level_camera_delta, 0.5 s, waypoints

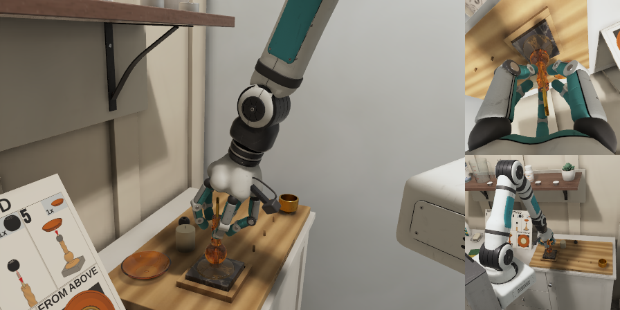R -15 353 675, -28 94 17, -92 -32 24, 36, tips 0 -26 147, 25 -8 146, 15 21 146, -15 21 146, -25 -8 146. Camera 502, 1 30 95, 100 -4 0

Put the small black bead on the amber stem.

R502473500500499499499t500500500i500500500m500501500r499500500l501500500
